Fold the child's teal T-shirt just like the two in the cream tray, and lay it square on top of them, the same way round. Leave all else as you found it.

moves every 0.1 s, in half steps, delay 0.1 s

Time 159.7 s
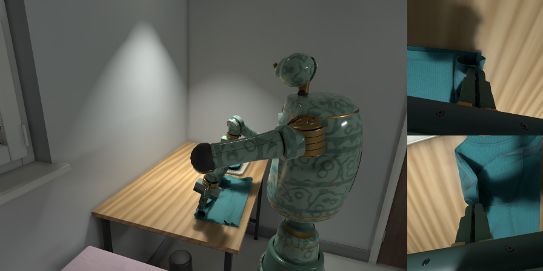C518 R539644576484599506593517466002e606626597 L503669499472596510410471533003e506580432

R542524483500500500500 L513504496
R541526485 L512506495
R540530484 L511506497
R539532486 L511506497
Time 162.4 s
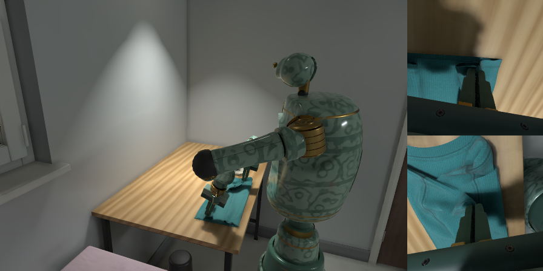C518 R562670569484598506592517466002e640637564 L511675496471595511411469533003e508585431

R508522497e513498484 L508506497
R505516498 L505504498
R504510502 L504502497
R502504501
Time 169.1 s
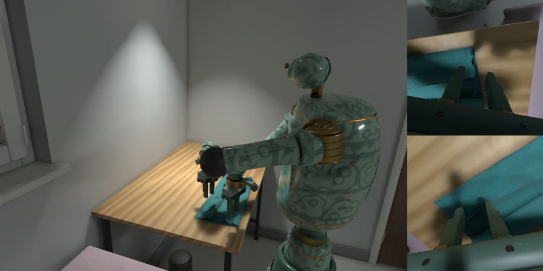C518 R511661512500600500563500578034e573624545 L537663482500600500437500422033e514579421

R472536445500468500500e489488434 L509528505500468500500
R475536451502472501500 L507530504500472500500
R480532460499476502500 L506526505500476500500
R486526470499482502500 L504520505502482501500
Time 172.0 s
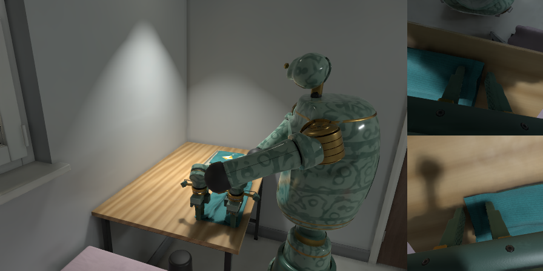C518 R502678497502600505535495594034e567617525 L540679484502600505465505406033e517591421

hold
hold
R500500500
R500502500 L500502500
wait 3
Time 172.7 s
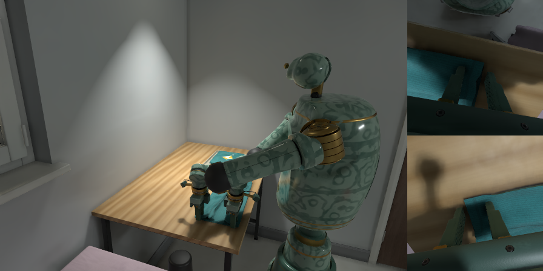C518 R502678497502600505535495594034e567617524 L540679484502600505465505406033e517591421

R503500499 L503500499
R503502499 L503502499
hold
R500500500 L500500500
hold
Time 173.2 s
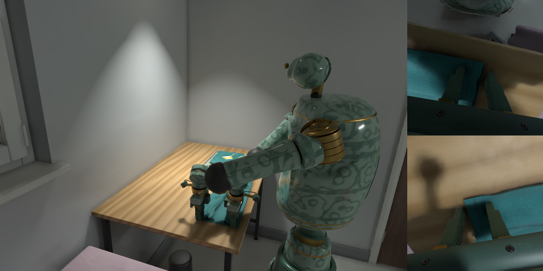C518 R502679497502600505535495594034e567617524 L540679484502600505465505406033e517592421

hold
R500500500 L500502500
R500502500
hold
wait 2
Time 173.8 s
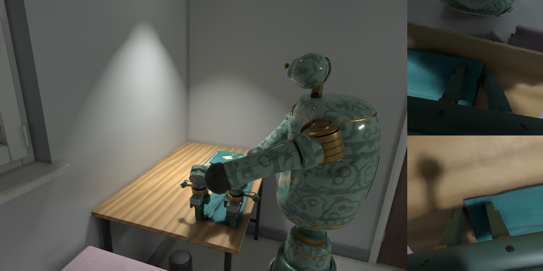C518 R502679497502600505535495594034e567617524 L540680484502600505465506406033e517592421

R502500501 L502502501
R502502501
L500502500
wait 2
R500502500 L503502499
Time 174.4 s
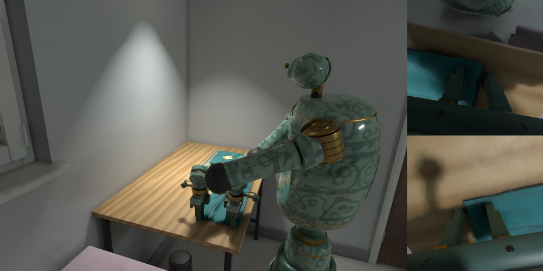C518 R502679497502600505535495594033e567617524 L540680484502600505465506406033e518592421

L501504498
R500502500
hold
hold
R500504500
hold
R500506500
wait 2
R501506503500500500496 L502504501500500500496
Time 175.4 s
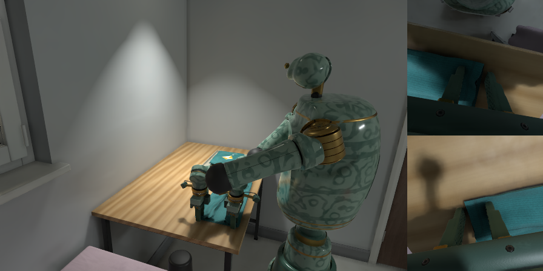C518 R502679497501600505535495594033e567617524 L540680484502600505465506406033e518592420

R503506504500500500491 L503504504500500500491
R502504505 L503504504
R502504505500500500493 L501504503497500501494
R504506506 L503504504
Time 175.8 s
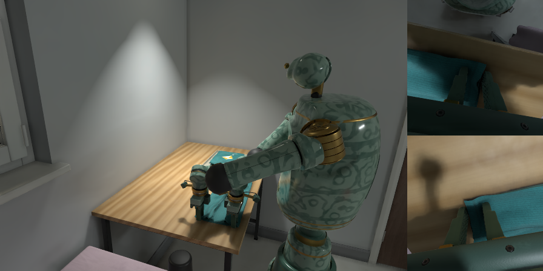C518 R502679497501600505534495594024e567617524 L540680485502600506465506406024e518592421

R504506506500500500496 L503504504500500500495
R504506506 L503504504
R504506506501502498496 L501504503500500500496
R505506507 L502504505
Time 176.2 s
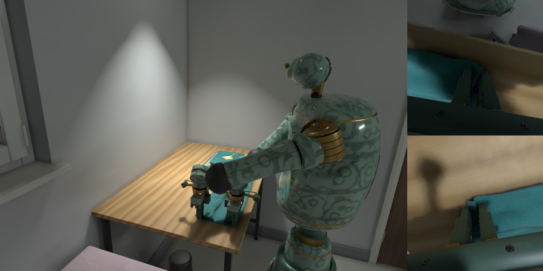C518 R502679498501600505534495594013e568618525 L540680485502600506465506406013e518592422

R504506506498500499497 L503504504498500499497
R504506506 L503504504
R505506507 L503504504
R505506507 L502504505
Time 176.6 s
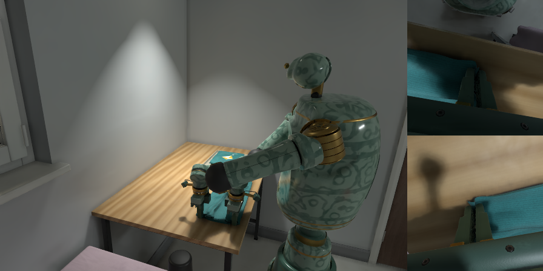C518 R502679499501600504534495594004e568619526 L541680486502600505465506406005e518592423

R505506507 L504504506
R504506506501500498490
hold
hold
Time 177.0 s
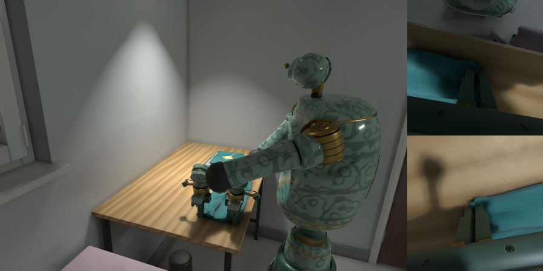C518 R503679500501600504535495594004e568619527 L541680487502600505465506406005e518592424

hold
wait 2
R500502500 L499502497499500502500
R499498497497500501500 L498498495497500501500
R496494494495500502500 L497494492495500502500
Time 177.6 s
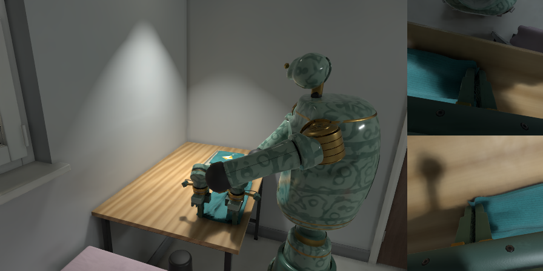C518 R503679500502600505534495594004e568619526 L541680487501600505465505406005e518592424

R497488489494500504500 L497490489495500502500
R493484483494500504500 L495486484492500503500
R492484480492500503500 L492484480491500504500
R490484477489500503500 L491486478491500504500
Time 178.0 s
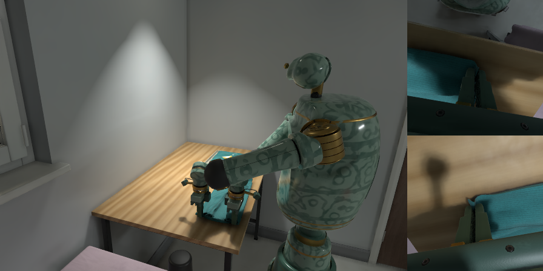C518 R502677497500600500534500594004e568619526 L540677484500600500465500406005e517590424

R490486477491500504500 L490488477492500503500
R491490478491500504500e495494497 L491490478492500503500
R492492480e493494501 L492492480492500503500
R494496486495500502500e494496499 L495496484
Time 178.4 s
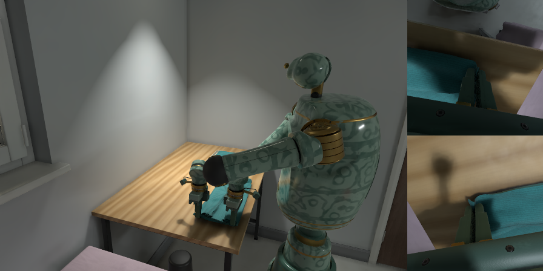C518 R499674492498600494534506594004e568618525 L538675480498600495465494406005e516587423

R496498487495500502500 L495498488497500501500
L497498492497500501500
hold
hold
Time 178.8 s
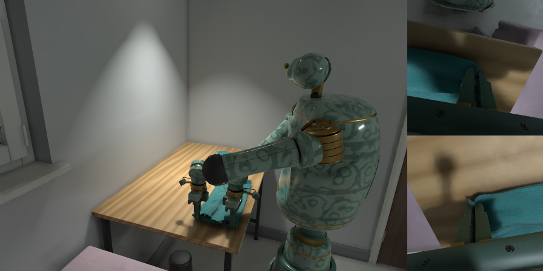C518 R499674490497600492534509594004e567617524 L537675477497600492465492407005e515586422

hold
R502492501 L502492501
R502482501 L501482503
R502470505 L502472505
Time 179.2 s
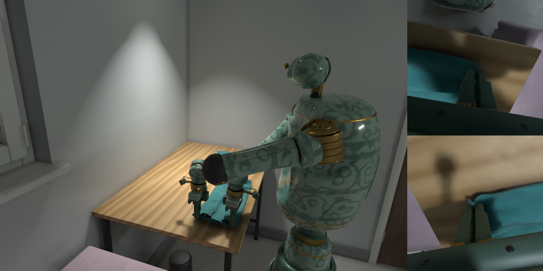C518 R499673490497600492534509594004e567618525 L537674478497600492465492407005e515585423

R503460508 L503464508
R505452512e500502513 L506454510
R508446515e498500517 L508446515
R508442520e493498526 L509444518
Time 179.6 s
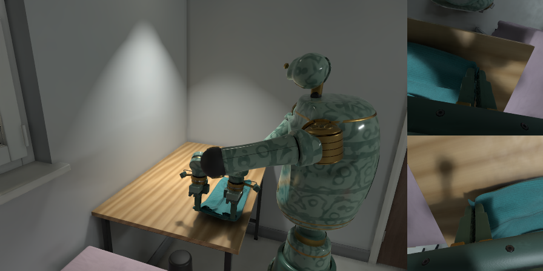C518 R499664492496600492534509594004e567618527 L538665479497600492465492407005e514580424

R509444522501500498500e491496527 L510446523501500498500
R510446525504500497500e489494526 L510448525503500499500
R511446531 L510448528503500499500
R512448533503502499500 L513450531503500499500
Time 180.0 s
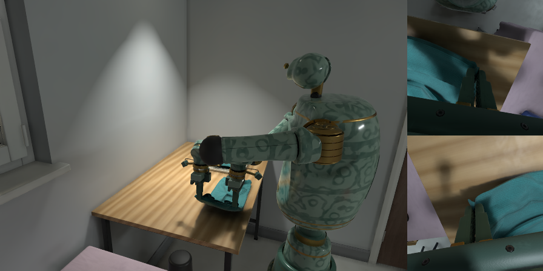C518 R501653497497600493534507594004e566618533 L539654484497600494465493407005e513572427

R515450537504500497500 L516452535503500499500
R514452539504500497500 L515454537503500499500
R514454539504500497500 L515456537504500497500
R516454540504500497500 L516458540505500498500
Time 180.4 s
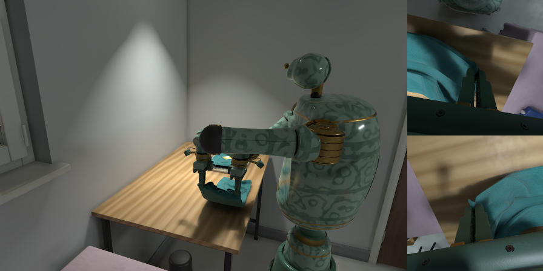C518 R504643505497600496535505594004e563615542 L542644492498600496465495406005e513565433

R517456542504500497500 L517460540505500498500
R516464540504500497500 L515466537504500497500
R513472536504500497500 L513472531504500497500
R510480528504500497500 L510480525
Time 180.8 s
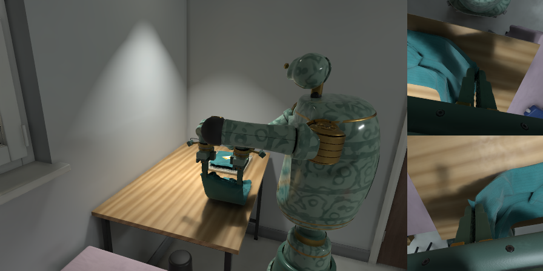C518 R507634513499600498535502594004e561610554 L545636500500600499465499406005e514560438

R507486517 L507486517
R504492509 L504492509
hold
hold
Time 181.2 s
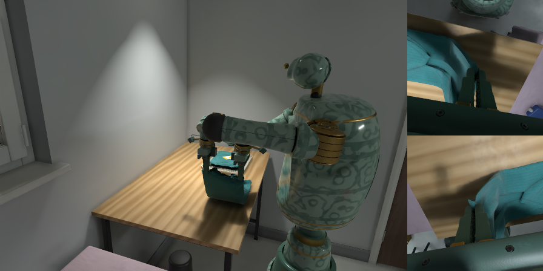C518 R508632516500600500534500594004e560607559 L546634503500600500465500406005e515558442

hold
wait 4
B500496500
B499488500
B498477500
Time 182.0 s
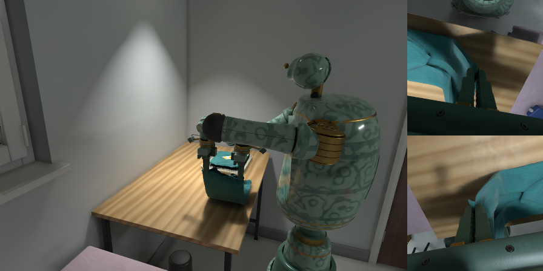C518 R508632517500600500535500594004e560607559 L546634503500600500465500406005e515558442

L504500505500500500500 B497467500
B496458500
B496453501
B496448501
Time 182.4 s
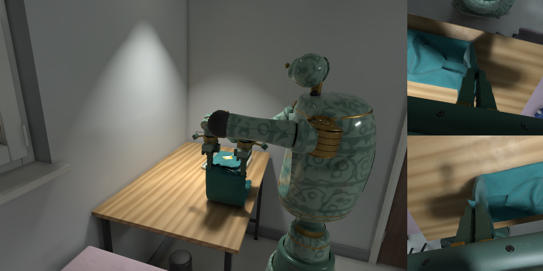C518 R514632531500600500535500594004e564607571 L552634517500600500465500406005e519558454

B495447500
B495447500
L502498501 B496451500
B496456501
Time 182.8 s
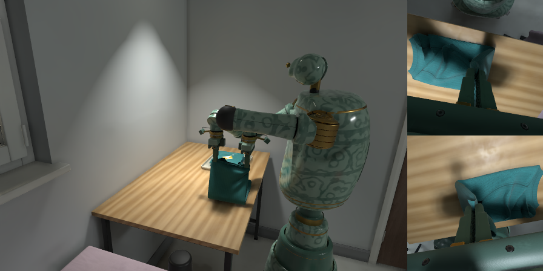C518 R520632549500600500534500594004e572607591 L559634536500600500465500406005e527558474

B497463500
B497472500
B498482500
B499492500
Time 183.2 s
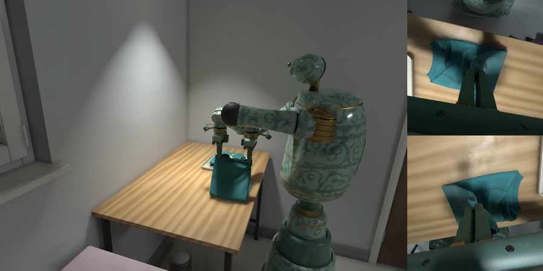C518 R526632566500600500534501594004e577607607 L565634552500600500465500406005e533558489

hold
hold
hold
hold
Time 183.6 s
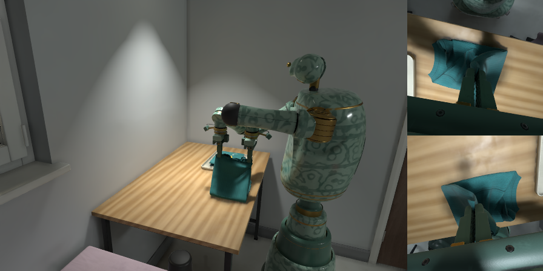C518 R526632566500600500534500594004e578607608 L565634552500600500465500406005e533558491

hold
hold
hold
hold
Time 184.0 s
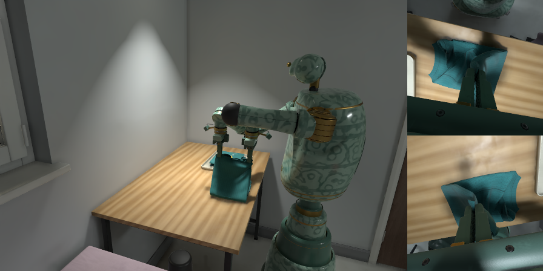C518 R527632566500600500534500594004e578607608 L565634553500600500465500406005e533558491

R502502505 L502502505
R504506509 L503506511
R507512517 L507512517
R509516522 L509514522
R510522528 L509520527
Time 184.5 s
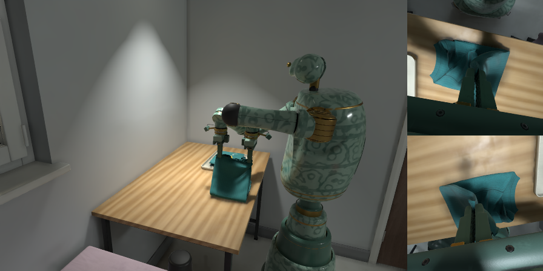C518 R527633568500600500534500594004e579608610 L565635555500600500465500406005e534559493

R511526531 L509524531
R513528531 L510526532
R512528529 L511526531
R512530529 L512530529
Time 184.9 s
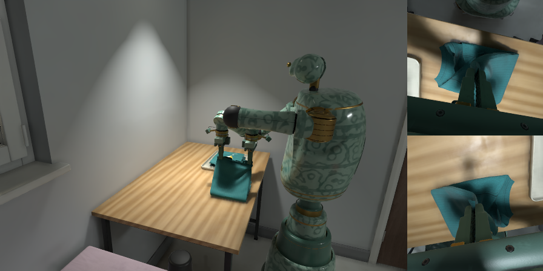C518 R529639574500600500534501594004e584613613 L567640561500600500465500406005e536563500

R511532526 L511532526
R511534526 L510532525
R511536526 L510534525
R510536523 L510534523
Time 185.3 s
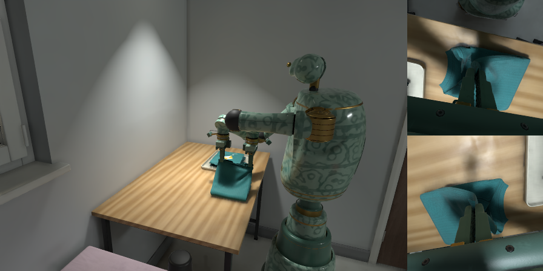C518 R531646580500600500535500594004e590618615 L569647567500600500465500406005e539569506

R510536521 L510536521
R508538520 L509536518
R508538520 L507536517
R507540517 L507538517
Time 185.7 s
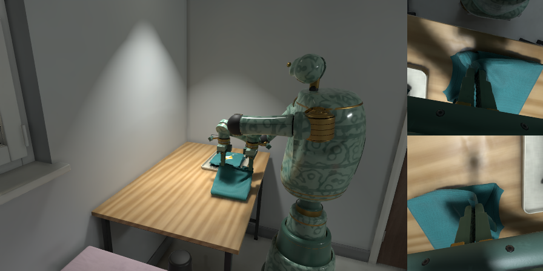C518 R533652584500600499534501594004e595623615 L571654571500600500465500406005e542575510

R506540514 L505540516
R507542513 L506540514
R506540510e522522475 L505538512
R504536509 L505534507
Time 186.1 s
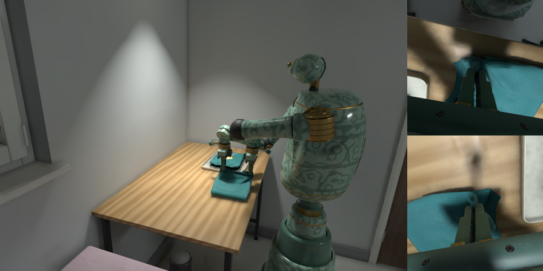C518 R534662588500600500534500594004e601627612 L572663575500600500466500406005e545581514

R504530506 L502528505
R503522504e512514477 L503522504
R501516503e507512477 L503516504
R502510501e503506486 L502508501
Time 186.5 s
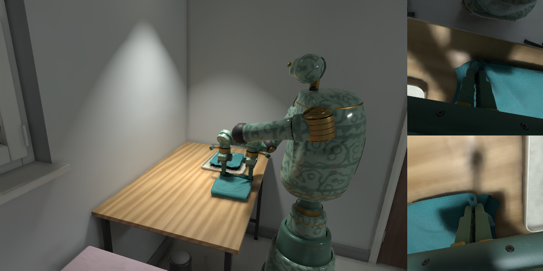C518 R535669590500600499534501594004e604631607 L573670576500600500466500406005e547586515

Re500502496
hold
R501498498
hold
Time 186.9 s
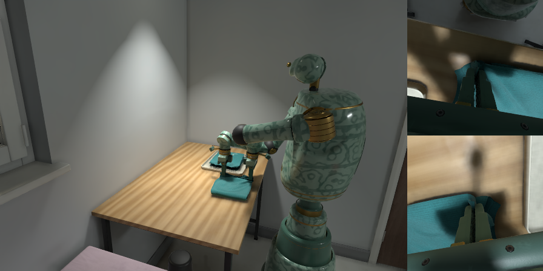C518 R535670590500600500534500594004e605632606 L573671576500600500465500406005e548587515

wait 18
R501500503503500499510 L501500503
R504502506503500499522 L504502506503500499521
R505502512504500497500 L505502512505500498500
R506500514505500498503 L506500514507500499504
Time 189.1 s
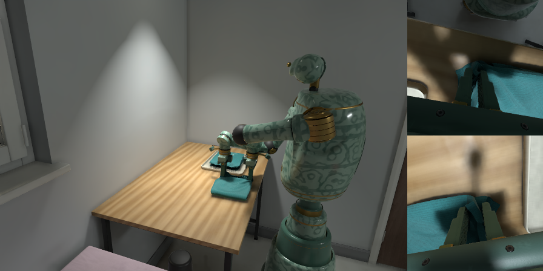C518 R535670590500600501534499594026e605632606 L573671577500600500465500406025e548587515

R508498520508500497500 L508498520508500497500
R511496526512500495503 L511496526512500495503
R511492526513500496500 L511492526513500496500
R509490522513500496500 L509490522513500496500
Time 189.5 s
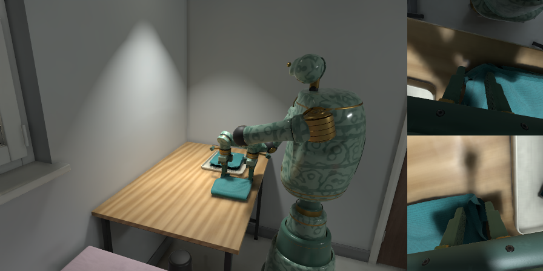C518 R537670594503600506534493594032e605631609 L575671581503600506466507406032e548588515

R505490512 L505490512
R502488505504500497500 L503488504504500497500
R500484500 L500484500
R499480497500500500503 L500480500500500500503
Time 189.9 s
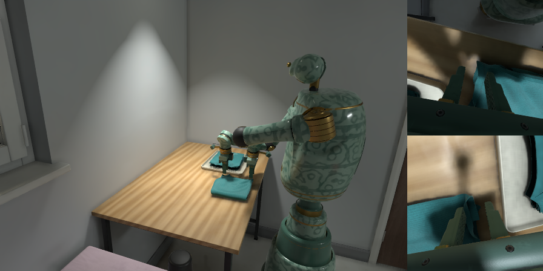C518 R538669598505599513534487593032e603629613 L576669584505599512466513407032e548589514

R499476497 L499478497
R499474497 L500476496
R500476496 L500476496
R500478496 L499478497
